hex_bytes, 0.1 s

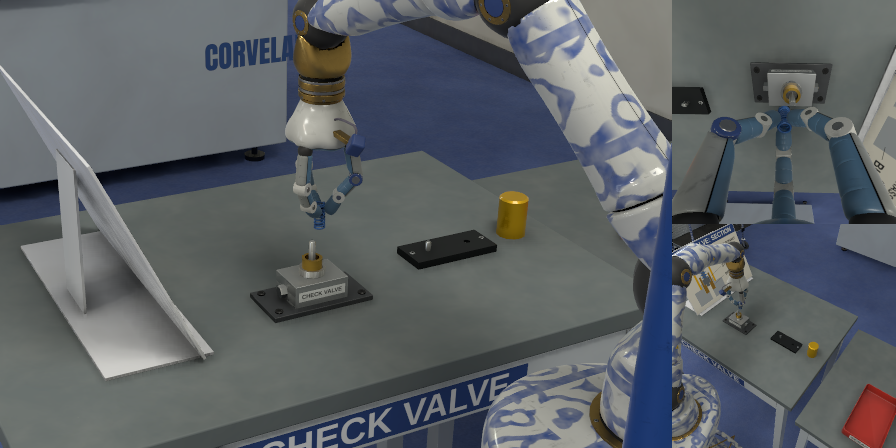R -5 599 1362, 1 100 1, -100 1 1, 11, tips 0 -13 146, 12 6 146, -13 7 146. Base. Camera 738, 1 42 91, 100 -3 0

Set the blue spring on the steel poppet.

82282280A800800800FFF800800800800800800800800800800800800
